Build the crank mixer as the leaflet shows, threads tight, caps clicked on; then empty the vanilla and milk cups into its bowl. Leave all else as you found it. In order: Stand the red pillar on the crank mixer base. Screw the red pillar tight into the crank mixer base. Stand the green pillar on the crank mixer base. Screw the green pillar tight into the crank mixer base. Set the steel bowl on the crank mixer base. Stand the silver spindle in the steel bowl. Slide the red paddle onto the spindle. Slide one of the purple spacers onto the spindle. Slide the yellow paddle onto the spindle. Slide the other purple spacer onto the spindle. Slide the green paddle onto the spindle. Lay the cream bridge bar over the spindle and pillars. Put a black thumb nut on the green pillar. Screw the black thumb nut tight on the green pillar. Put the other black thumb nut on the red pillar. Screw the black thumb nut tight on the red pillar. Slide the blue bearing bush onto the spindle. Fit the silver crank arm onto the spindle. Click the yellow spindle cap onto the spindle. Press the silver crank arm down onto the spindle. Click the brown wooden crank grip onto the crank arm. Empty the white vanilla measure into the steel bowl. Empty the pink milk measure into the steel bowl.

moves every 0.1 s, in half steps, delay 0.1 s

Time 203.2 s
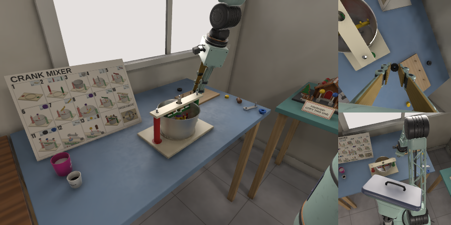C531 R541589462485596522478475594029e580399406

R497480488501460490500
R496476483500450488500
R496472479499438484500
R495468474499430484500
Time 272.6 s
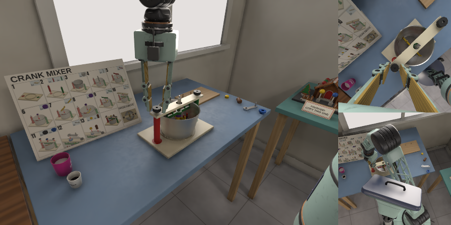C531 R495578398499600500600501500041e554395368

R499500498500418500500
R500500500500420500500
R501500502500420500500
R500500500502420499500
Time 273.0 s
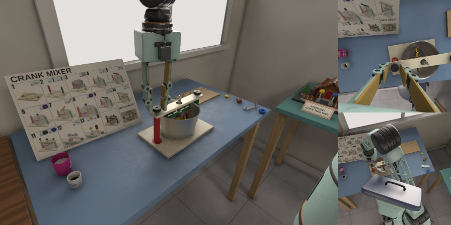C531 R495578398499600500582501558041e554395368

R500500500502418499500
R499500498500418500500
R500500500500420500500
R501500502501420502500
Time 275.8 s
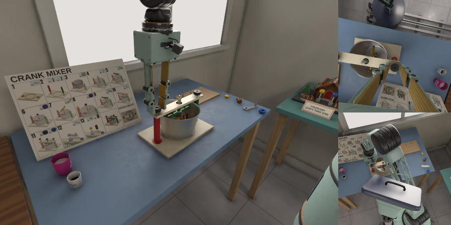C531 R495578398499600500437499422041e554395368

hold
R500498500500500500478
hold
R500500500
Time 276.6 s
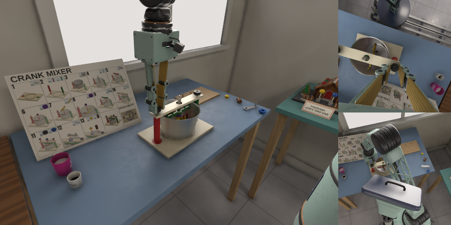C531 R495578398499600499439499421029e554395368

R500502500500542500500
R500502500500570500500
R500502500500580500500
R500502500500582500500
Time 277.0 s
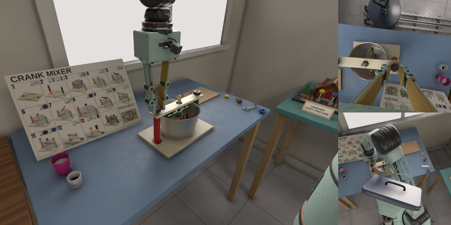C531 R495578398499600500420499440029e554395368

R500502500500580500500
R500502500500582500500
R500502500498582501500
R500502500498582501500
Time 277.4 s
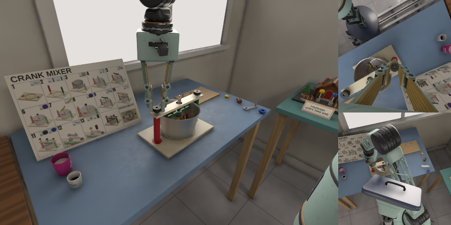C531 R495578398499600500400499505029e554395368

R500502500497582499500
R500502500497580499500
R500502500498580501500
R500502500498582501500
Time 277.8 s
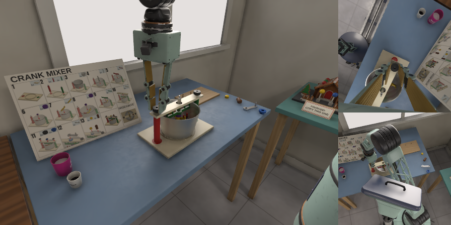C531 R495578398499600500420499561029e554395368

R498502501498582501500
R498502501498582501500
R498502501498582501500
R498502501498580501500
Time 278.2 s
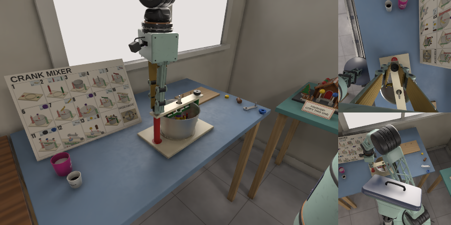C531 R495578398500600500470499595029e553395368

R498502501498580501500
R498502501498582501500
R498502501498582501500
R498502501499582503500
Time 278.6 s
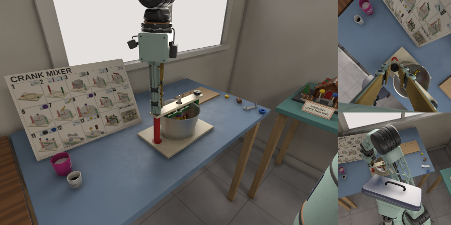C531 R495578398500600500530500596029e553395368

R498502501499582503500
R498502501499580503500
R499502503498582501500
R499502503499580503500
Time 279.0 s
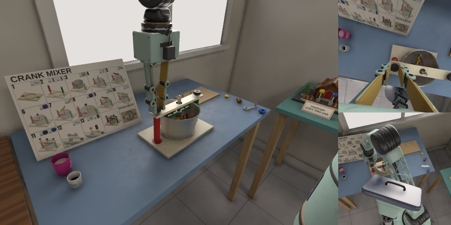C531 R495578398500600501574500567029e553395368

R499502503499580503500
R498502501499582503500
R499502503499582503500
R499502503499580503500
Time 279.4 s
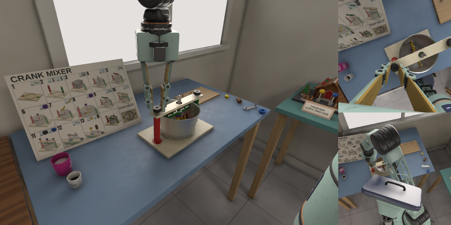C531 R495578398500600500600500505029e553395368

R499502503499580503500
R499502503499582503500
R499500503499582503500
R499500503499582503500
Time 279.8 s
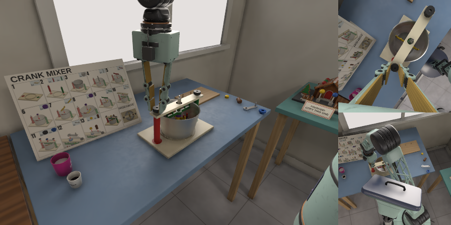C531 R495578398500600500589500454029e553395368

R501502502499582503500
R501502502499580503500
R501502502501580502500
R501502502500582500500
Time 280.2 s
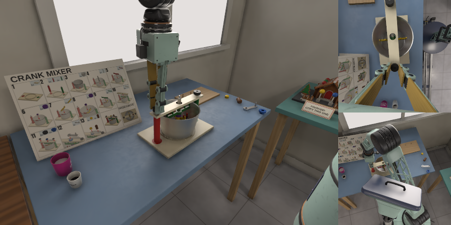C531 R495578398499600500546500411029e553395368

R501502502500582500500
R501502502500582500500
R501502502500570500500
R501502502500540500500
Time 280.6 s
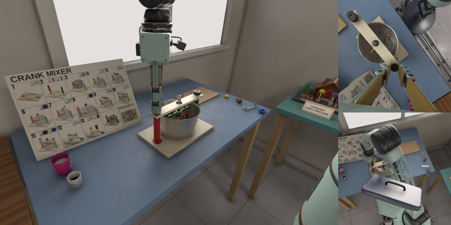C531 R495578398499600500480500402029e553395368

hold
hold
R500500500500500500512
hold
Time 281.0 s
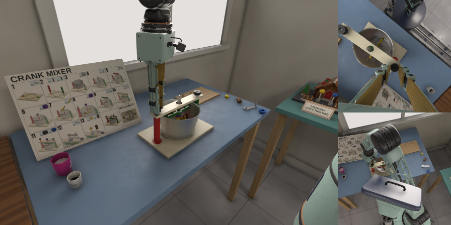C531 R495578398499600500469500405029e553395368

hold
hold
R500500500500498500500
R500500500500476500500
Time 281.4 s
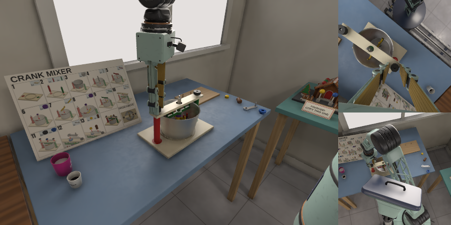C531 R495578398499600500469500405041e553395368

R500500500501444502500
R500500500501424502500
R500500500500418500500
R500502500502418499500
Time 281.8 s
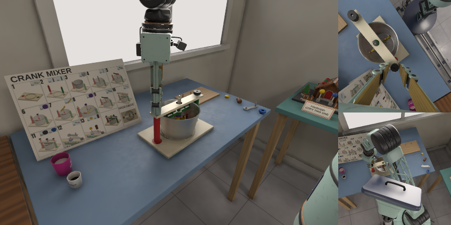C531 R495578398499600500511500401041e553395368

R501502502502418499500
R500500500500418500500
R500500500500420500500
R500500500500420500500
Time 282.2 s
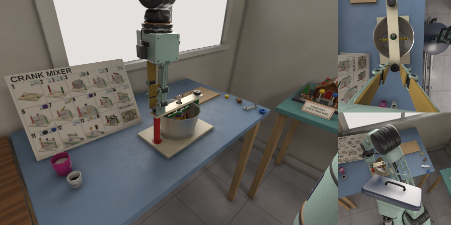C531 R495578398499600500561500421041e553395368

R500498500500420500500
R500500500500420500500
R500500500503418501500
R500500500503418501500
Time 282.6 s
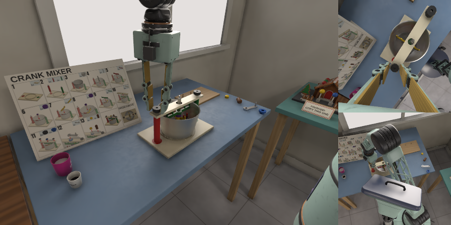C531 R495578398499600500597501476041e553395368

R500500500500420500500
R500500500500420500500
R500500500500418500500
R500500500502418499500
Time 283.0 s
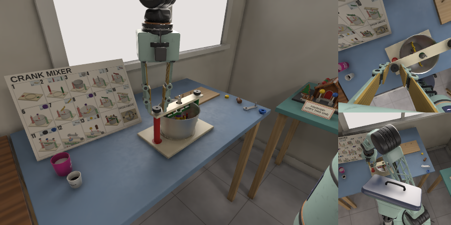C531 R495578398499600500593501537041e553395368

R500500500502420499500
R500500500500420500500
R500500500500420500500
R500500500500420500500
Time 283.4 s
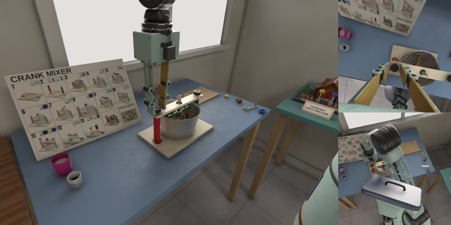C531 R495578398499600500556501583041e553395368

R500500500500418500500
R501500502503418501500
R500502500503420501500
R499500498500420500500
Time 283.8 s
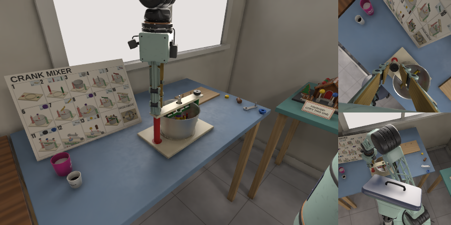C531 R495578399499600500498500600041e553395368

R500500500500420500500
R501500502500420500500
R500500500502418499500
R500500500502418499500
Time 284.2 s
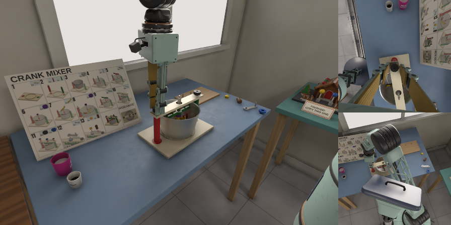C531 R495578398499600500448500585041e553395369

R499500498500418500500
R500500500500420500500
R501500502501420502500
R500500500501420502500
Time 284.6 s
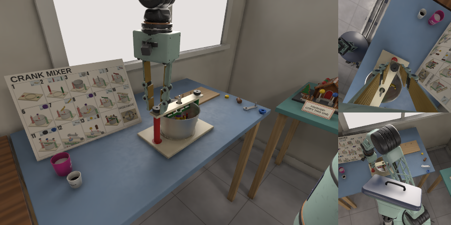C531 R495578398499600500406500533041e553395368

R500498500500420500500
R500500500502418499500
R500500500502418499500
R500500500500420500500
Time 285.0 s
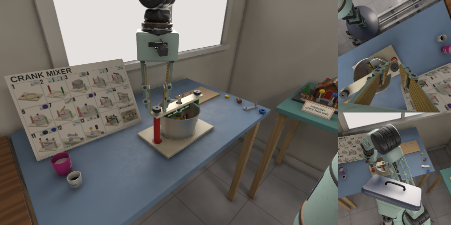C531 R495578398499600500402499480041e553395368

R500502500500420500500
R500500500500420500500
R500500500500442500500
hold
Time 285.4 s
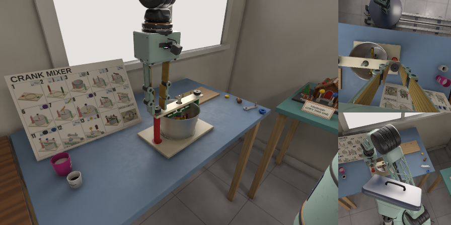C531 R495578398499600500430499428041e553395368

R500500500500496500500
R500498500500500500478
R500500500
hold
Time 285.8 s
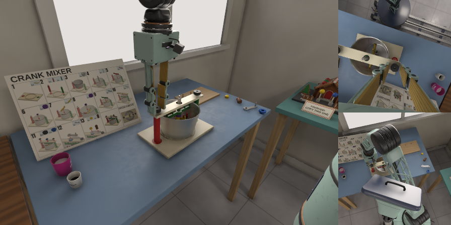C531 R495578398499600500439499421041e553395368

hold
hold
hold
hold
R500500500500508500500
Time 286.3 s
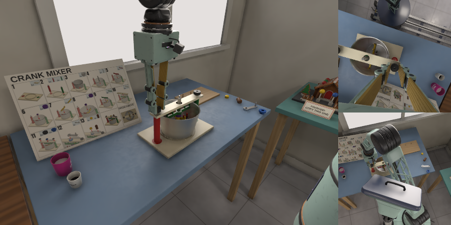C531 R495578398499600500439499421031e553395368

R500500500500520500500
R500500500500526500500
R500500500500528500500
R500500500500528500500
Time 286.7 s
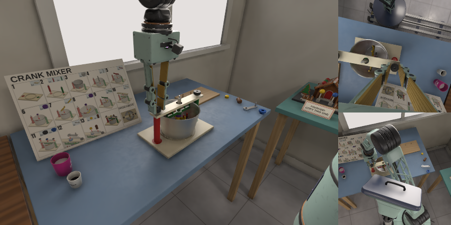C531 R495578398499600500428499430031e553395368

R500500500500528500500
R500500500500528500500
R500500500500528500500
R500500500500526500500
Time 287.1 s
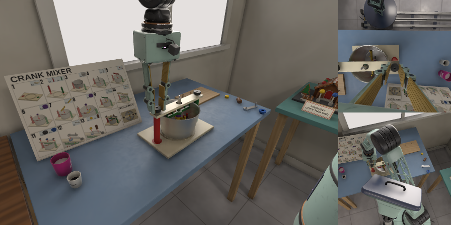C531 R495578398499600500417499445031e553395368

R500500500500526500500
R500500500500528500500
R500500500500528500500
R500500500500526500500
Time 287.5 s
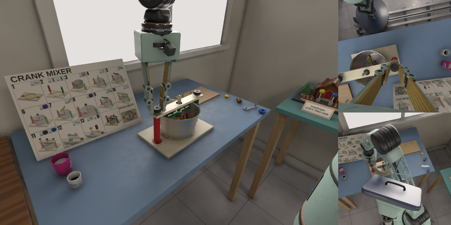C531 R495578398499600500406500466031e553395368

R500500500500526500500
R500500500498528501500
R500500500498536501500
R500500500500556500500
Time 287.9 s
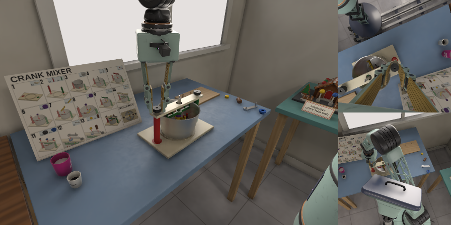C531 R495578398499600500401499486031e553395368

R500500500500574500500
R500500500498580501500
R500500500498580501500
R500500500500582500500
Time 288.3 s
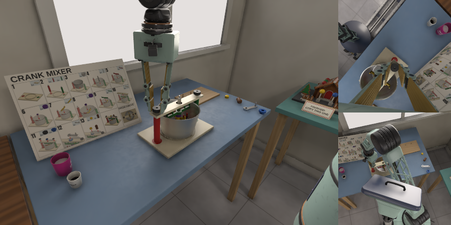C531 R495578398499600500408499539031e553395369

R500500500500582500500
R498500501500580500500
R498500501498582501500
R498500501500582500500
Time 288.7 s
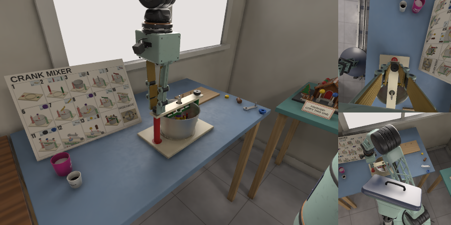C531 R495578398500600500447500585031e553395368

R498500501500578500500
R498500501498560501500
R498500501498540501500
R498500501500530500500
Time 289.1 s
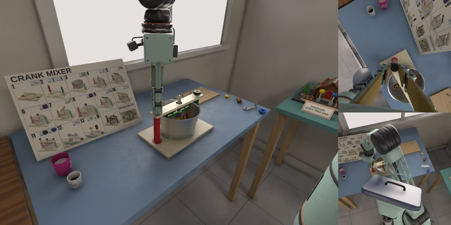C531 R495578398499600500491500600031e553395368

R498500501500526500500
R498500501498526501500
R498500501498528501500
R498500501500526500500
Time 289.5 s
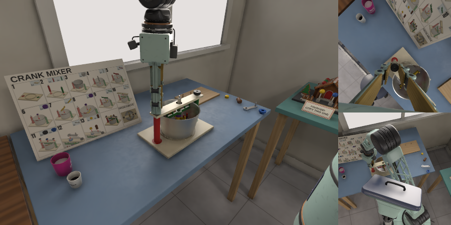C531 R495578398499600500513500599031e553395368

R498500501498532501500
R498500501498554501500
R498500501498572501500
R498500501498580501500
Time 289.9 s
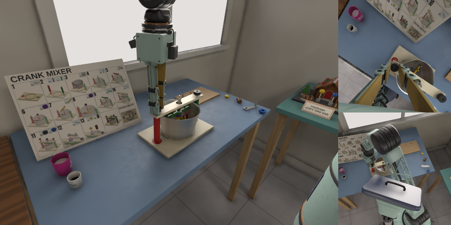C531 R495578398500600500547500588031e553395368

R498500501498582501500
R498500501498582501500
R499500503498580501500
R499500503499580503500
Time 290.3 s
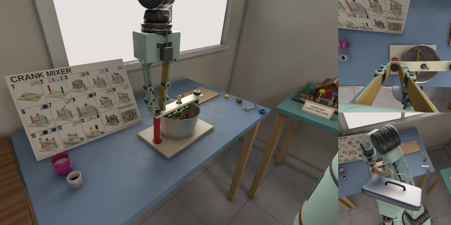C531 R495578398500600500585500552031e553395368

R499500503499580503500
R498500501499582503500
R499500503499582503500
R499500503499582503500
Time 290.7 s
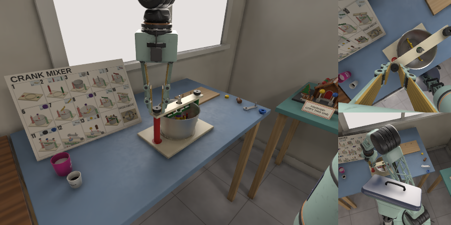C531 R495578398500600500599500487031e553395368

R499500503501582502500
R499500503500582500500
R499500503500580500500
R501500502501580502500
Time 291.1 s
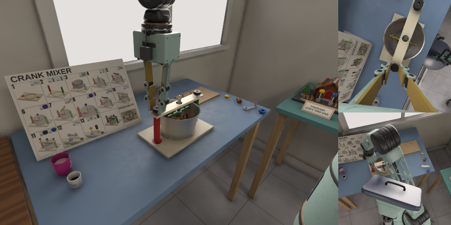C531 R495578398500600499573500432031e553395369

R501500502501580502500
R501500502500582500500
R501500502500582500500
R501500502500580500500
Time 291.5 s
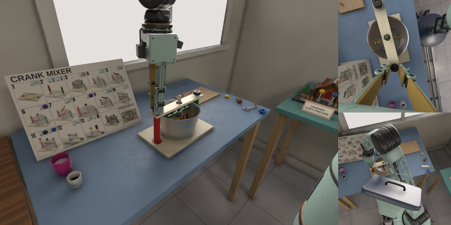C531 R495578398499600500521500402031e553395368

R501500502500580500500
R500500500500566500500
R500500500500534500500
hold
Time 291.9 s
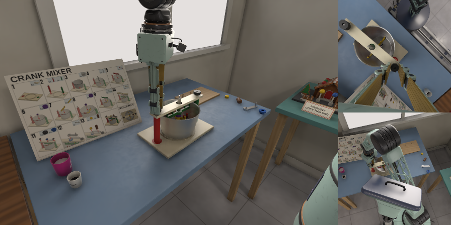C531 R495578398499600500470500405031e553395368

hold
R501500502500500500510
hold
hold
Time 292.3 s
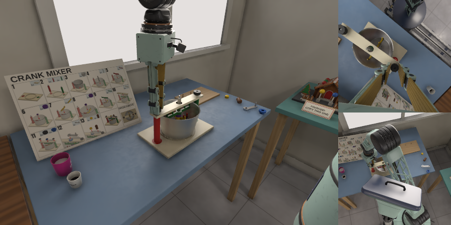C531 R495578398499600500469500405034e553395368

hold
R499500498500496500500
R500500500500470500500
R500500500500438500500
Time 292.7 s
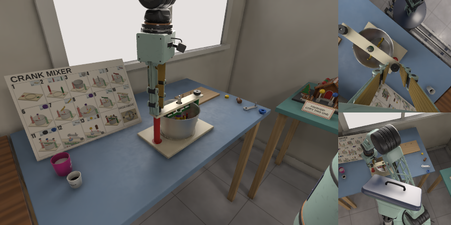C531 R495578398499600500473500404041e553395368

R500500500500422500500
R500500500500418500500
R500500500500418500500
R500500500500418500500
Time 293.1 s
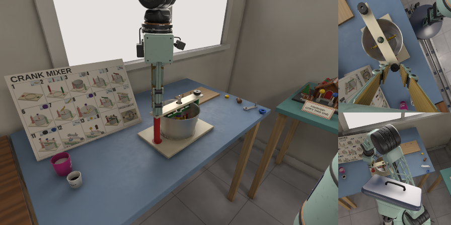C531 R495578398499600500522500402041e553395368

R500500500500418500500
R500500500503418501500
R500500500503420501500
R500500500500420500500
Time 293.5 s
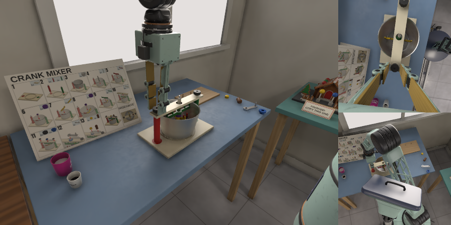C531 R495578398499600500579501439041e553395368

R500500500500420500500
R500500500500418500500
R500500500502418499500
R499502503502418499500
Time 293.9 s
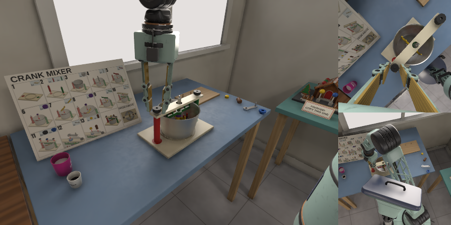C531 R495578398499600500600501495041e553395368

R500500500500420500500
R500498500500420500500
R500500500500420500500
R499500498500418500500
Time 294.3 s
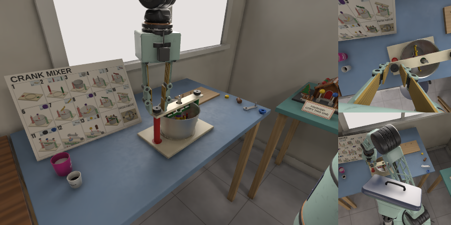C531 R495578399499600500585501553041e553395369

R500500500501418502500
R500500500503418501500
R500500500502420499500
R500500500502420499500
